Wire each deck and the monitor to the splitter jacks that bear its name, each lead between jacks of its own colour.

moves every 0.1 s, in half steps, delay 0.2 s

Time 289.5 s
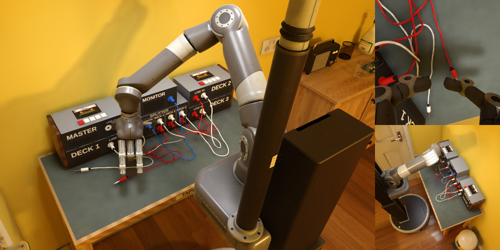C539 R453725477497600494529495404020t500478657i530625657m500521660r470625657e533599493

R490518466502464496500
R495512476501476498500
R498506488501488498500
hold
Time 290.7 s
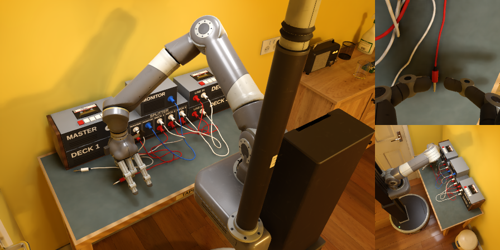C539 R450738467505600495561493421020t500478657i530625657m500521660r470625657e520609494

R500524500e492514503
R500516500e496506500
Re498502499
hold
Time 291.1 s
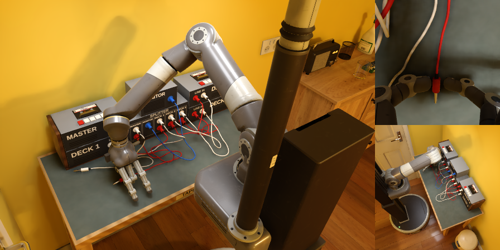C539 R449745467504600495562493421020t500478657i530625657m500521660r470625657e519613494

R502500501
R502500501
Rt500505501m500496500
Rt500506501m500495500
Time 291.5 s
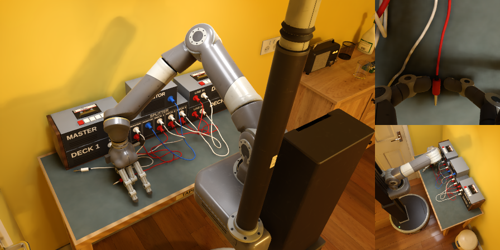C539 R450746467504600495562493421020t500478657i530625657m500521660r470625657e518613494

Rt500506500m500495500
Rt500504500m500495500
Rt500503500m500495500
Rt500501498i500499501m500495497r500499501
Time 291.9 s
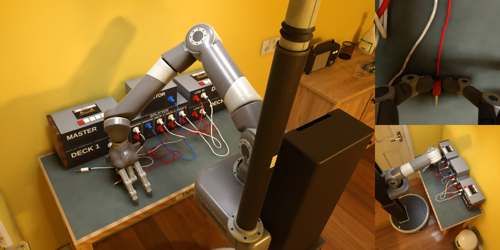C539 R450746467504600495562493421010t500483658i530625657m500516660r470625657e518613494

Rt500508494i500496504m500485491r500495505
Rt500514490i500493506m500476483r500493506
Rt500516489i500493506m500475482r500493506
R500496500t500517490i500492506m500474483r500490508
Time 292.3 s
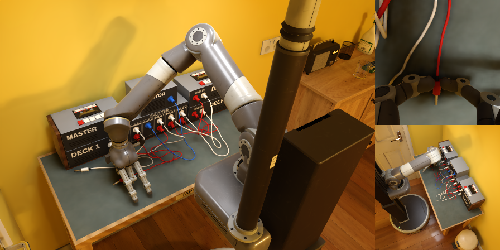C539 R450746467504600495562493421007t500483657i530624657m500514659r470624658e518613494

R500492500i500492506r500493505
R500482500i500492506r500494504
R500472500i500492505
R501458503498504499500i500492505m500473482r500496503
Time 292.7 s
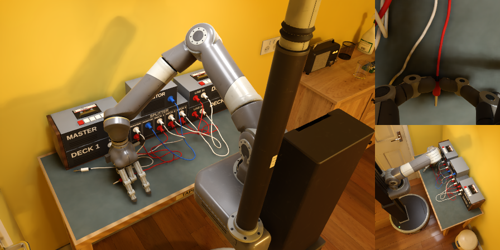C539 R450745467504600495561493421005t500485657i530614666m500513659r470611668e519612494

R500448504498510499500i500492505r500495503
R501448513500526500500i500492505
R502450522500542500500i500492504r500499500
R502454531500556500500r500498501
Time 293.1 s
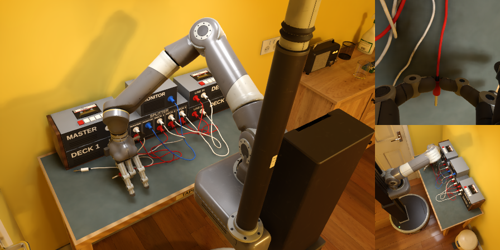C539 R450735468504600494556493418005t500485657i530604672m500513659r470606672e523605493

R501458535500564500500i500496502r500497501e531474498
R501460535500566500500i500496502r500495502e529476497
R501460535502568501500e525472491
R503460536502568501500r500495502
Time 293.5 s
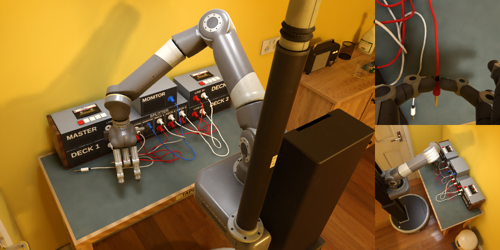C539 R450725475501600493515493401005t500485657i530597675m500513659r470602673e530598492

R503460536500568500500i500499500r500495502
R503460536500568500500
R501460535501566498500
R501460535501566498500
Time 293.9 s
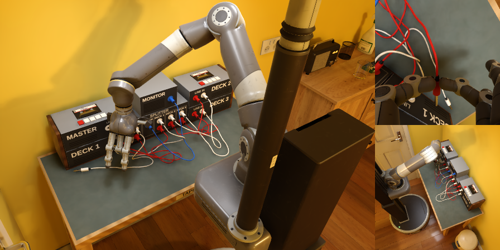C539 R450716483497600495463494407005t500485657i530594677m500513659r470596675e535591488

R501464535500564500500e512478486
R497480533500552500500e504492495
R492498529500534500500
R490514520501516498500
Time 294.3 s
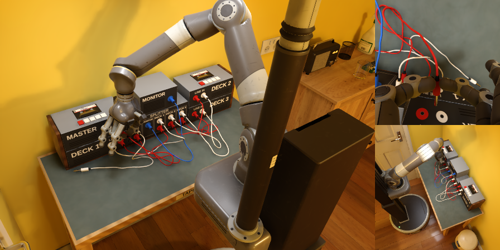C539 R450708491495600497423494436005t500485657i530594676m500513659r470595676e537587485

R490518513
R495510507500500500500
hold
hold
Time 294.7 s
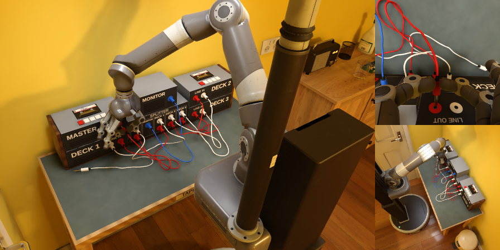C539 R448710495496600497416495445005t500485657i530594676m500513659r470595676e534589486

R501500498
R500502500
R498502504
R497504507500502500500
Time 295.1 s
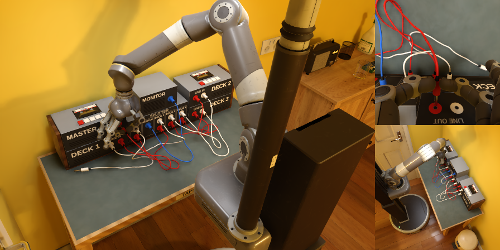C539 R448710495496600497416495445005t500485657i530594676m500513659r470595676e535589486

R496506509
R494504508
R494500508
R494500508
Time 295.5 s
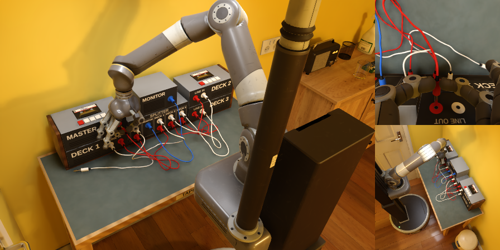C539 R448712496496600497416495446005t500485657i530594676m500513659r470595676e534590487

R494500508
R494500508
R496500509
R496500509
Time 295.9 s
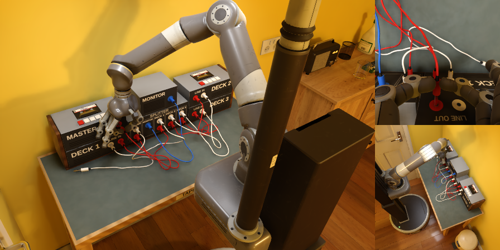C539 R446712498496600497416495446005t500485657i530594676m500513659r470595676e533591487

R494500508
R495500507500498500500
R494498508500494500500
R494498510500492500500
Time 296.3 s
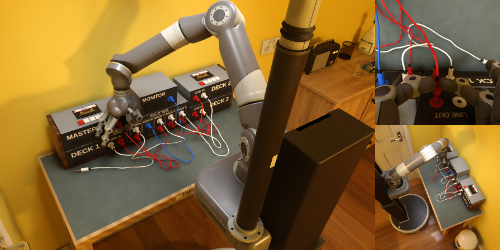C539 R445712500496600497416495446005t500485657i530594676m500513659r470595676e532592488

hold
hold
hold
R499500502503498503500t500509495m500484491
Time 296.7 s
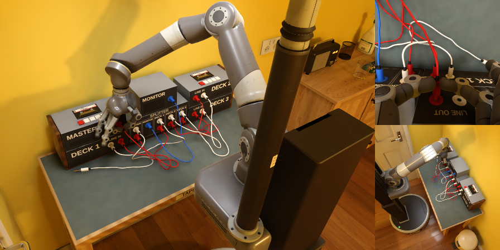C539 R445712501496600497418495443005t500485657i530594676m500513659r470595676e532593488

R499498502507498505500t500501499m500498499
R499498502510498506500t500499500m500501500
R499500502511496509500t500497500m500502500
R501502503515496511500t500496500m500503500
